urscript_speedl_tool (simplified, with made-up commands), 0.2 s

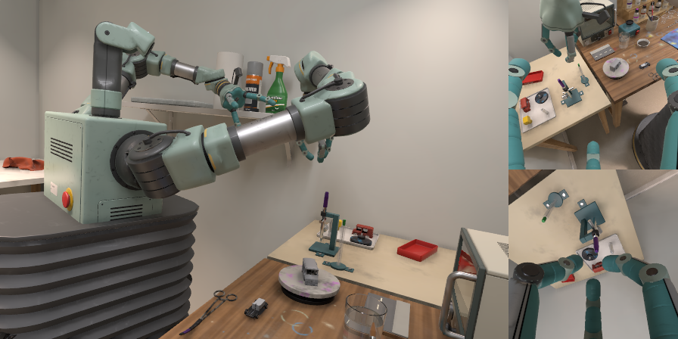R 191 74 936, 22 96 19, -10 -17 98, 26, tips 0 -22 147, 18 10 146, -18 10 146. L -14 -22 1042, 59 49 -64, -58 -29 -76, 142, tips 0 82 147, 71 -41 147, -71 -41 147. Base. Camera 370, 1 14 99, 100 -9 0

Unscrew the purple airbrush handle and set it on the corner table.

right: speedl(in_tool([-0.055, 0.067, 0.131, 0.36, 0.34, 0.92]), a=5)
right: rq_move(204)
right: set_thumb([0.000, 0.000, 0.000])
right: set_index([0.000, 0.000, 0.000])
right: set_middle([0.000, 0.000, 0.000])
left: speedl(in_tool([0.000, 0.000, 0.000, 0.00, 0.00, 0.00]), a=5)
left: rq_move(0)
left: set_thumb([0.000, 0.000, 0.000])
left: set_index([0.000, 0.000, 0.000])
left: set_middle([0.000, 0.000, 0.000])
set_base([0.000, 0.000, 0.00])
